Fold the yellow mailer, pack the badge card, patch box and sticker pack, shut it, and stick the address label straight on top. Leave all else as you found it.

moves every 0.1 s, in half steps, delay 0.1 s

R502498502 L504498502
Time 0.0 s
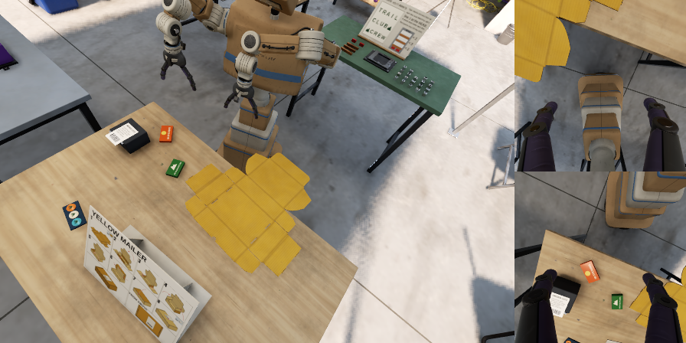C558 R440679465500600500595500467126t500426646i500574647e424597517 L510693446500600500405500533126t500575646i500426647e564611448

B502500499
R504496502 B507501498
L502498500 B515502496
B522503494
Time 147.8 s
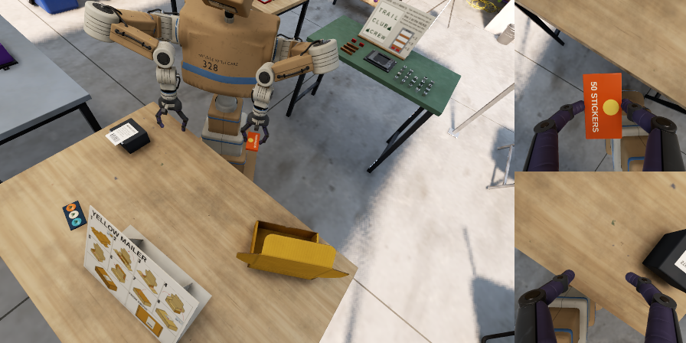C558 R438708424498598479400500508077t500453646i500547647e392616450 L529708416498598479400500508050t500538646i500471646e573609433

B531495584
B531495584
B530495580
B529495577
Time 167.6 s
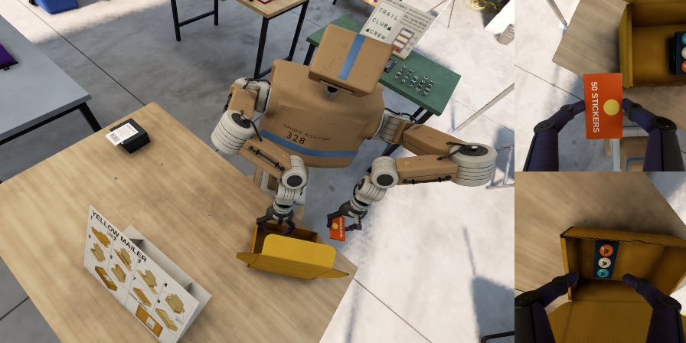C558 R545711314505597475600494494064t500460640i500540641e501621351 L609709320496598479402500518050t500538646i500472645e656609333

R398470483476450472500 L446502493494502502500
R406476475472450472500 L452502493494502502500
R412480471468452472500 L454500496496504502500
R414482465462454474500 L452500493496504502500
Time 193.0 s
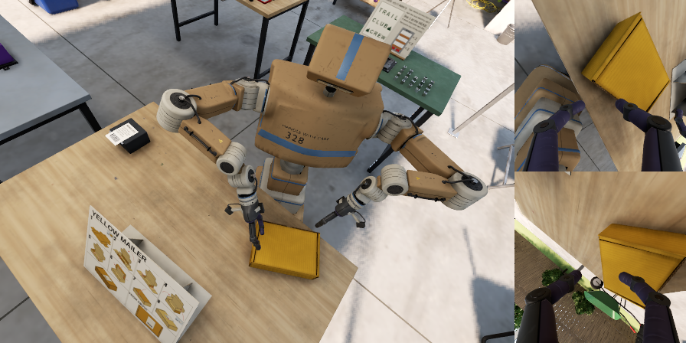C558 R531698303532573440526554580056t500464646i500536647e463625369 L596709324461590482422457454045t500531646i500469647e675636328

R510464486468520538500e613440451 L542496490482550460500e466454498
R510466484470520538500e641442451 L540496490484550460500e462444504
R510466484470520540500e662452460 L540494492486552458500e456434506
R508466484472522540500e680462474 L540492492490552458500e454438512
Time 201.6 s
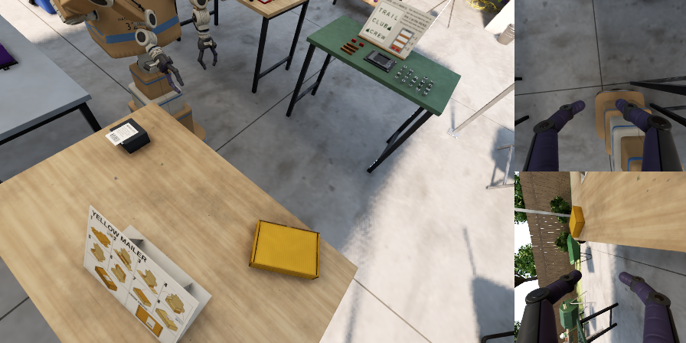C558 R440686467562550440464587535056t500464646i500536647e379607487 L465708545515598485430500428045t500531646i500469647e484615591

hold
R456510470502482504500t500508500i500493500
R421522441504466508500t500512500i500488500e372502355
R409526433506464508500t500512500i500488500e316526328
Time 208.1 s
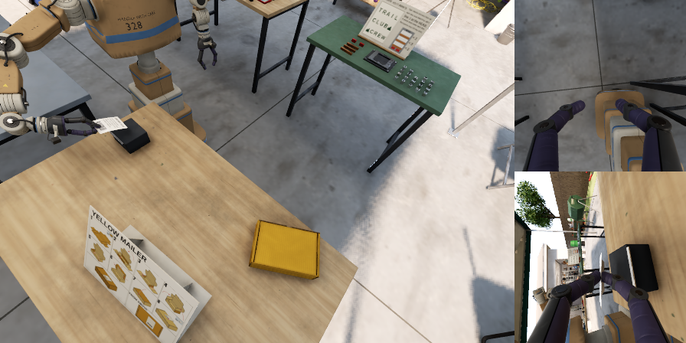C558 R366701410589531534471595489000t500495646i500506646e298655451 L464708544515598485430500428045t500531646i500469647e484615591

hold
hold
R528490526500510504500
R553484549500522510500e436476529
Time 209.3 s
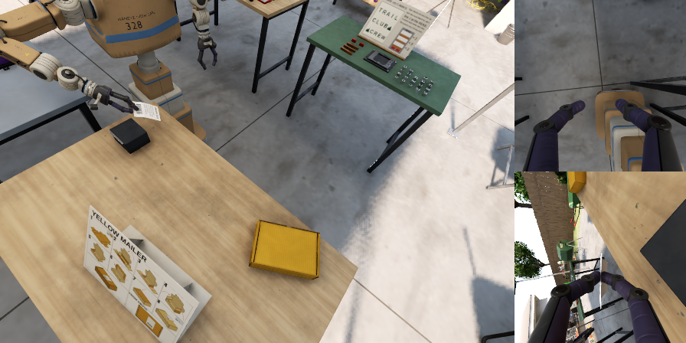C558 R400695437588546489455589510000t500495646i500506646e285649458 L464708544515598486430500428045t500531646i500469647e484615591

R589478577500542508500
R579480569500538506500
R565478557496530502500
R557482549496526502500e722404512
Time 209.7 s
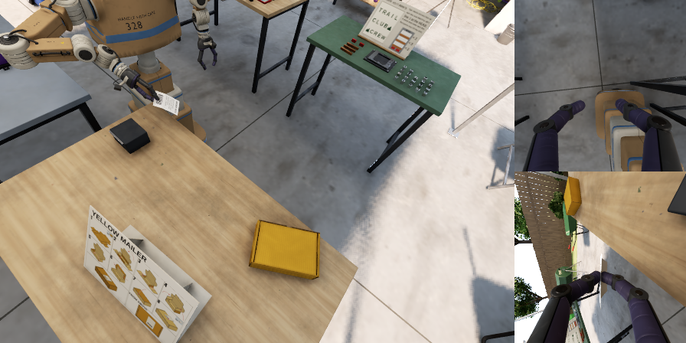C558 R418691452579551465455586525000t500495646i500506646e315649446 L464708544515598486430500428045t500531646i500469647e484615591

R554482545498524502500e721374556
R558480545496528504500e717344610
R560480545496530504500e688358654
R558480543494532502500e648396668
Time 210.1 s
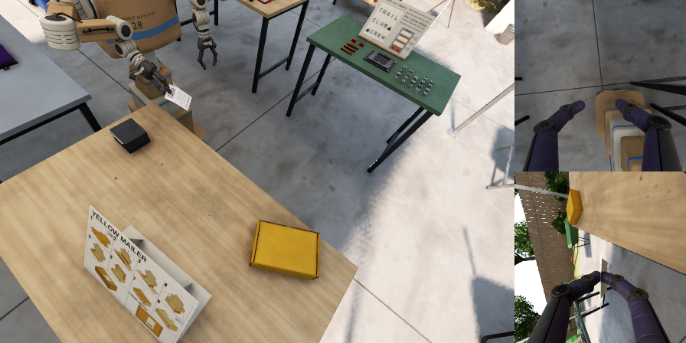C558 R430689462572551453459586531000t500495646i500506646e358626455 L464708544515598486430500428045t500531646i500469647e484615591

R544484536496528502500e593450627
R522490520e543484566
hold
hold
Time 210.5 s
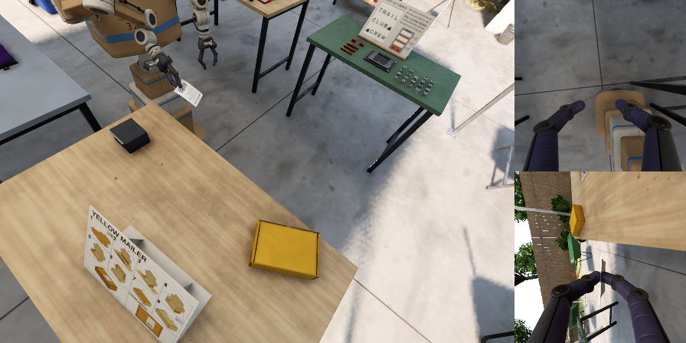C558 R440686468563550440464587535000t500495646i500506646e379612481 L465708545515598485430500428045t500531646i500469647e484615591

hold
hold
hold
R496498502
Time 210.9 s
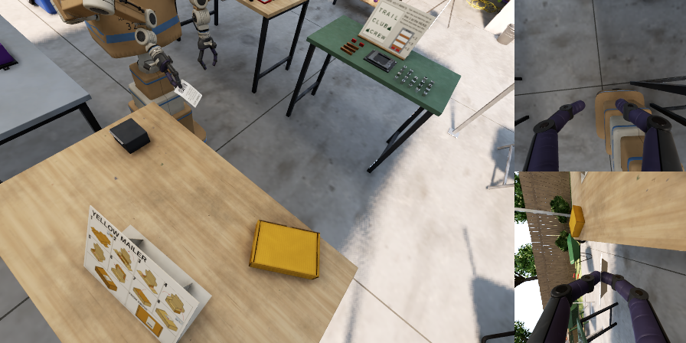C558 R439686468562550440464587535000t500495646i500506646e379612481 L464708545515598485430500428045t500531646i500469647e484615591

hold
hold
R496498500
B501503496
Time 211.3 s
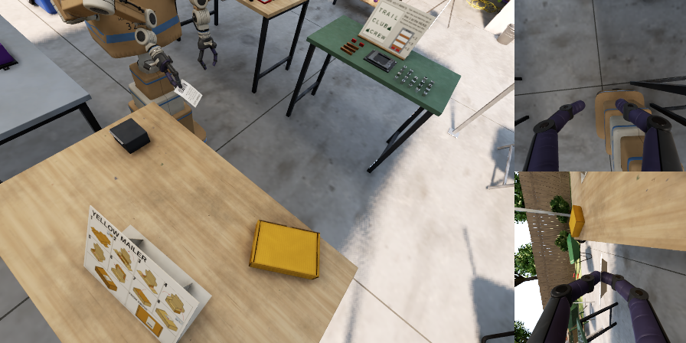C558 R439686468562550440464587535000t500495646i500506646e379612481 L464708545515598485430500428045t500531646i500469647e484615591

B504509488
B507517478
B511524469
B514531460
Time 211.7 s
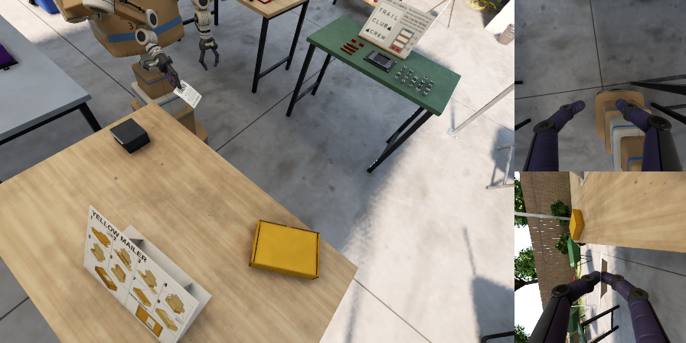C558 R439686467560550437466587536000t500495646i500506646e380612482 L467708542515598485427500431045t500531646i500469647e488615589

B518538451
B521545443
B523549436
B526554429
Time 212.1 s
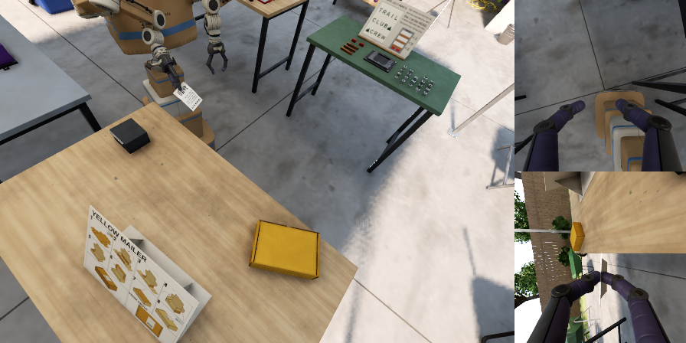C558 R440686464550550429471587541000t500495646i500506646e383612487 L479708534512598483418500443045t500531646i500469647e505615578

B528557426
B530561421
B531563418
B532565415
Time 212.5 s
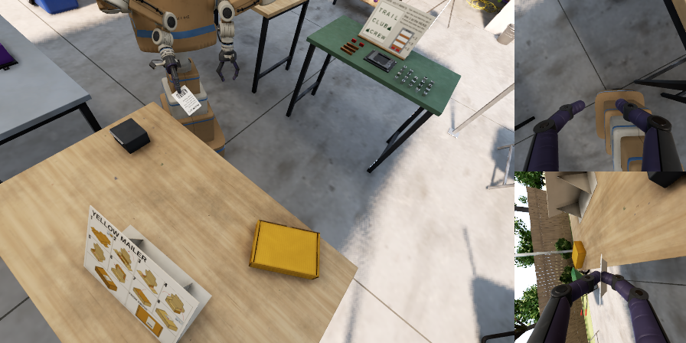C558 R440686459533550420481587546000t500495646i500506646e389612494 L494708519508598481407500462045t500531646i500469647e528615557

B533565415
Rt500513493i500485493 B532564416
R496498502 B532564417
B531563418
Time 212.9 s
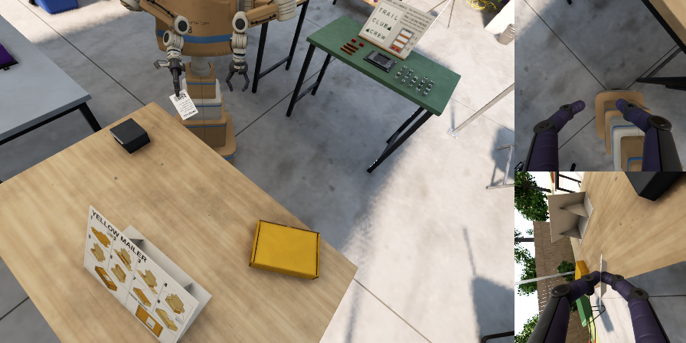C558 R439686454513550414493587550000t500495646i500506646e398612500 L506708499503598479401500486045t500531646i500469647e548615528

B529559423
B527556427
B525551434
B523547439
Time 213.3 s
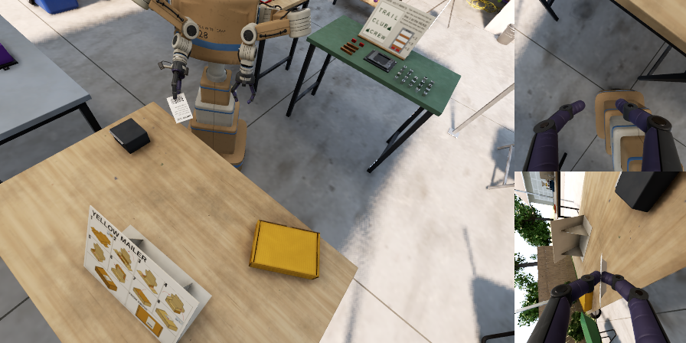C558 R438686450493550414504587550000t500495646i500506646e408612504 L513708479498598479400500508045t500531646i500469647e559615497

B519540448
B515534456
B512529464
B509521474
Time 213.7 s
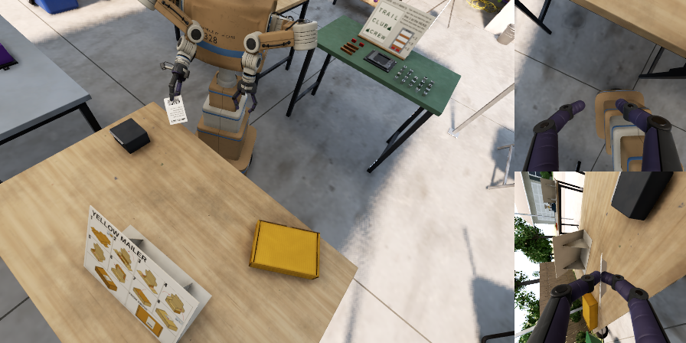C558 R436686447481550416511587549000t500495646i500506646e415612505 L514708465495598480403500523045t500531646i500469647e563615475

B506513483
hold
hold
hold
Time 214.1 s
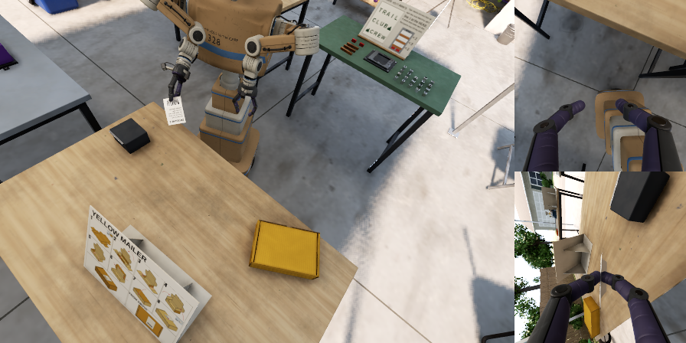C558 R435686446477550416513587548000t500495646i500506646e417612505 L514708461494598480404500526045t500531646i500469647e564615467

hold
hold
hold
hold
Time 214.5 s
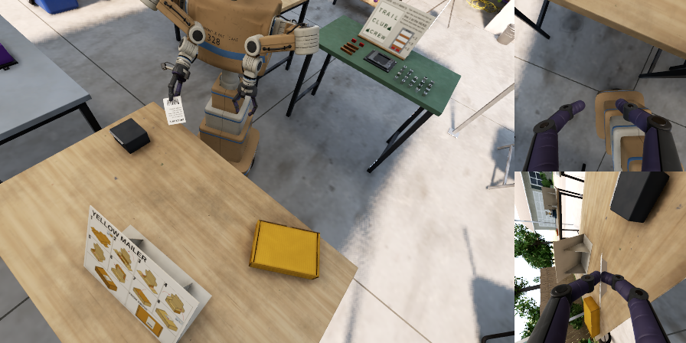C558 R435686446478550416513587548000t500495646i500506646e417612505 L515708461494598480404500526045t500531646i500469647e564615467

hold
B500501500
B501504498
B501509496
B501514494
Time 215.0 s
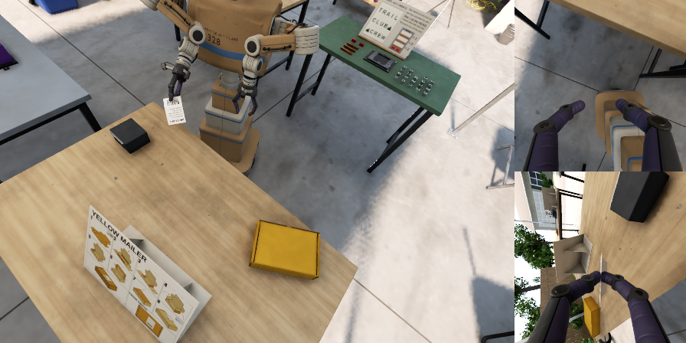C558 R435686446477550416513587548000t500495646i500506646e418612505 L515708461495598480404500527045t500531646i500469647e565615466

B502518492
B503523490
B504528488
B504532486
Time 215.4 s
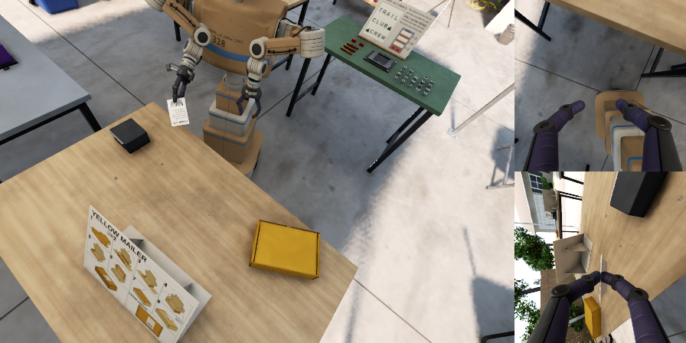C558 R440686445475550417514587548000t500495646i500506646e423612504 L520708458494598480404500529045t500531646i500469647e569615462

B505537484
B505541482
B506545480
B506548479
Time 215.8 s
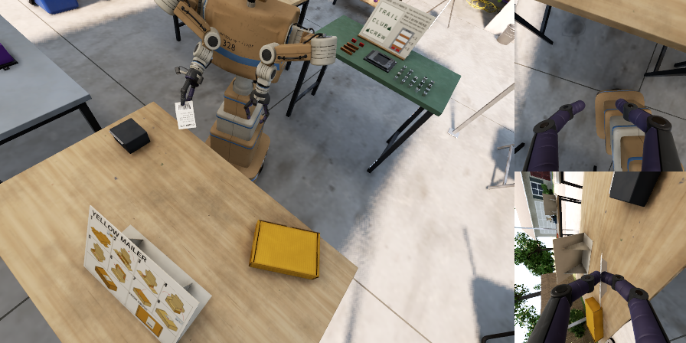C558 R450686441471550418517587547000t500495646i500506646e435612501 L530708450493598480406500534045t500531646i500469647e579615453

B507552477
B507556475
B508559474
B508562473
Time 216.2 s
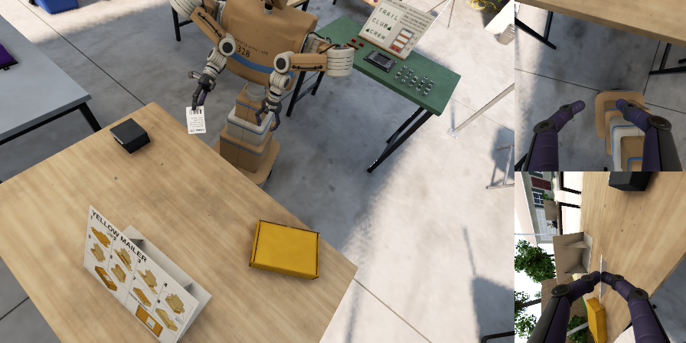C558 R463686435466550421520587546000t500495646i500506646e451612497 L543708439492598481408500540045t500531646i500469647e591615439

B509566471
B509566471
B510569470
B510571469
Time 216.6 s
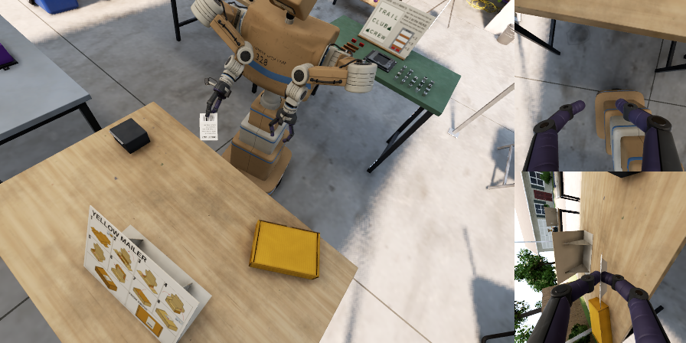C558 R478686427459550424524587544000t500495646i500506646e471612490 L558708424490598481412500548045t500531646i500469647e606615420

B510573468
B511575467
B511577466
B511578466
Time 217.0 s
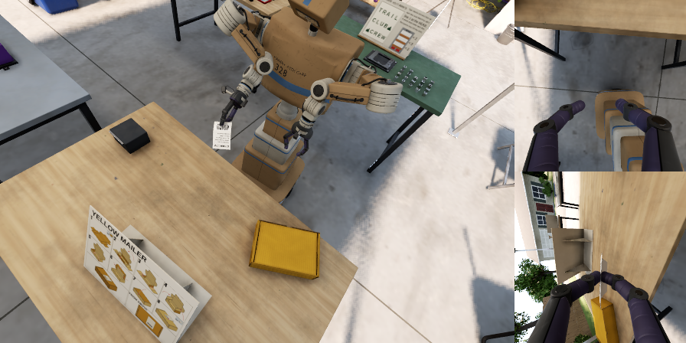C558 R494686417452550428528587542000t500495646i500506646e493612479 L574708406488598482417500556045t500531646i500469647e621615398

B511579465
B511578466
B511578466
B511578466
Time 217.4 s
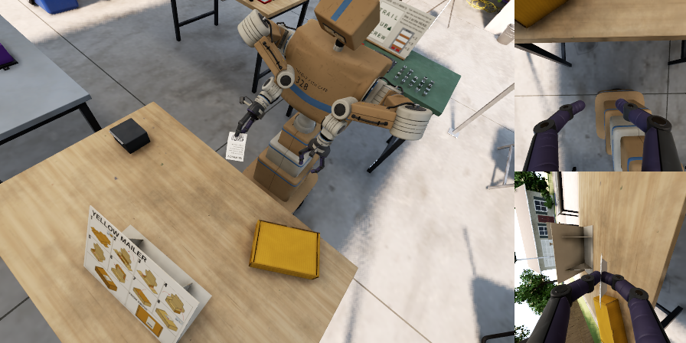C558 R510686404445550433532587539000t500495646i500506646e515612466 L588708385487598484423500564045t500531646i500469647e634615372

B511577466
B511575467
B511574468
B510573468
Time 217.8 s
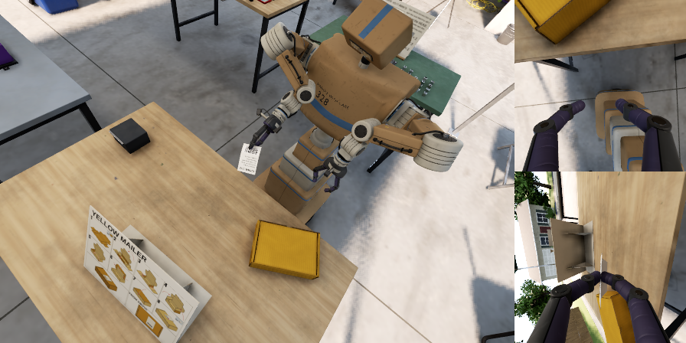C558 R524686389439550439535587535000t500495646i500506646e535612451 L600708363485598485429500571045t500531646i500469647e645615346

B510573468
B510571469
B509567471
B509564472
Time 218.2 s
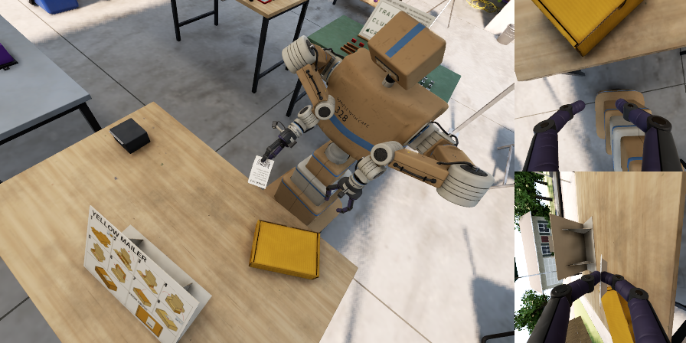C558 R536686374434550445538587532000t500495646i500506646e553612435 L610708341484598487436500577045t500531646i500469647e652615320

B509561473
B508558474
B507556475
B507553477
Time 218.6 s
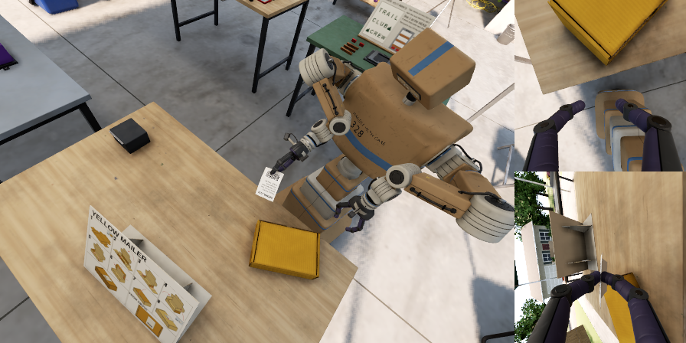C558 R545686362429550450541587529000t500495646i500506646e567612420 L615708323483598488442500582045t500531646i500469647e657615298

B506549479
B506545480
B505540483
B505537484
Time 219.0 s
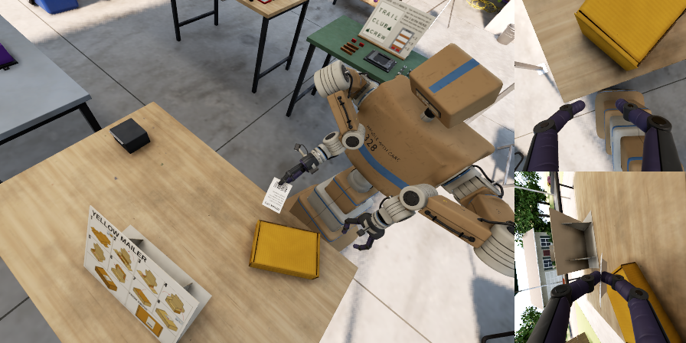C558 R551686351427550454542587526000t500495646i500506646e577612408 L620708308482598489447500585045t500531646i500469647e659615280

B504532486
B503528488
B503523490
B502518492
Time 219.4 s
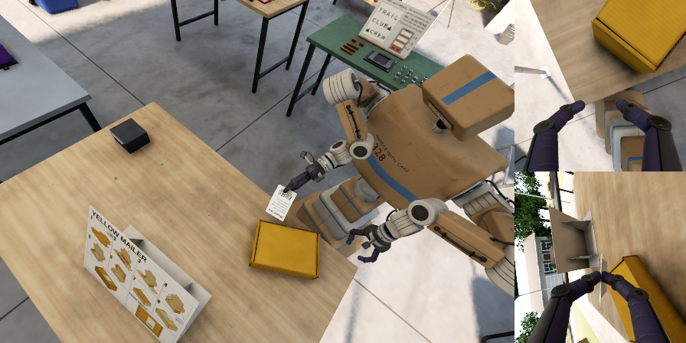C558 R555686344425550457544587525000t500495646i500506646e584612399 L622708298482598490451500587045t500531646i500469647e660615268

B502513494
B501509496
hold
hold
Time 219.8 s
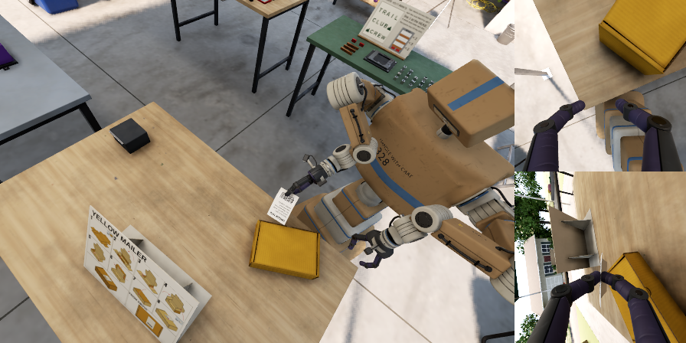C558 R556686341424550458544587524000t500495646i500506646e586612395 L622708294482598490452500588045t500531646i500469647e660615262

hold
hold
hold
R504502494500496502500 L486494500504474504500t500495500i500505500
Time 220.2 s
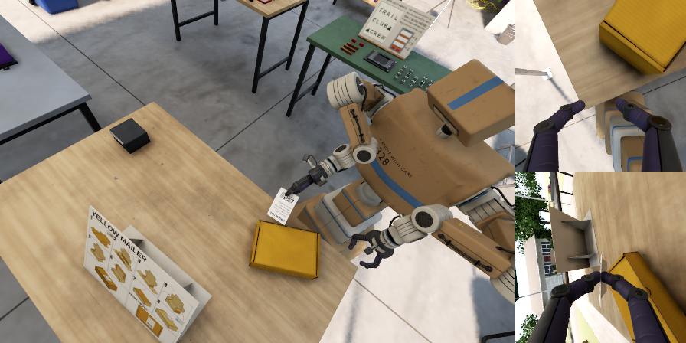C558 R556686341424550458544587524000t500495646i500506646e587612395 L622708294482598490452500588045t500531646i500469647e661615262

R506508486500492504500e504504490 L472488498508448508500t500488500i500512500
R506512482498490506500e510504484 L464486498512434510500t500488500i500512500
R508510482498490506500e508504486 L464486498512434512500t500497499i500505499
R508510482498490504500e508506488 L466488498512436512500t500489496i500517494
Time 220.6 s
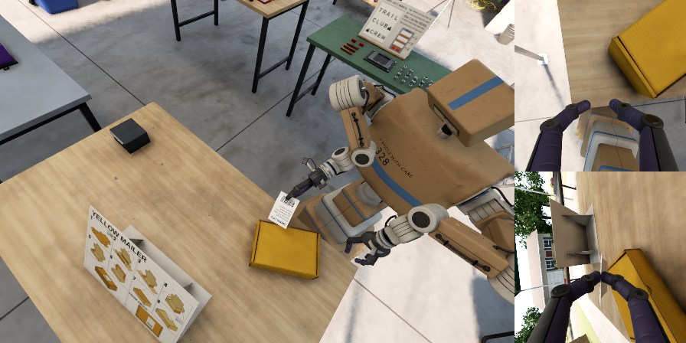C558 R557688338425548454540588526000t500495646i500506646e588612392 L616706294480597489425492565024t500520646i500479647e659615263

R508510482500490504500e504506490 L464486498512436512500t500496499i500506498
R508510482500488506500e500512492 L464486498512434512500t500486495i500519493e488494516
R508512484498490506500 L464486498512434512500t500503502i500495503e490486520
R508512484498490506500 L466486498514436512500t500496499i500507498e490494516
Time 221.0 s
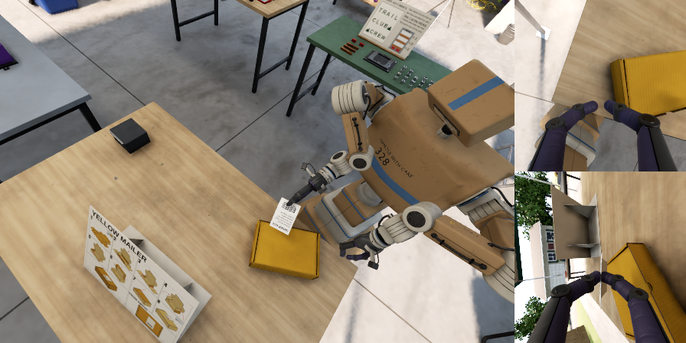C558 R558691333427545448534589528000t500495646i500506646e590614390 L609704292478597488405481523003t500511643i500492642e657615265

R508510482498490506500 L466486498514436512500t500507503i500490504
R508510482498490506500 L464486498514436512500t500504502
R508512482500490506500 L466488498514438512500i500492503
R508512482500490506500 L466486498514436512500
